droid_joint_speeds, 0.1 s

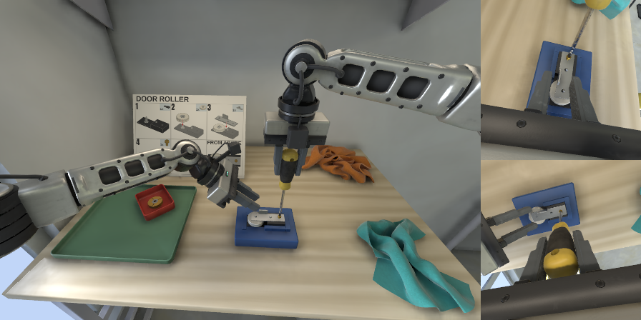R joints 102 41 -89 100 -80 98 -108, 443 -170 216, 0 -1 -100, -22 -98 1, 33. L joints 77 15 -89 73 -59 53 -62, 469 -106 100, -17 -75 -64, -98 22 0, 25. Torso joints 359. Base. Head -9 34. Camera 127 -14 470, 81 -13 -57, -16 -99 0

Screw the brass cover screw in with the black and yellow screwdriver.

[0.03, 0.00, -0.05, -0.01, 0.03, -0.03, 2.08, 0.79, 0.00, 0.00, 0.00, 0.00, 0.00, 0.00, 0.00, 0.77, 0.000, 0.000, 0.000, 0.00, 0.00, 0.00]
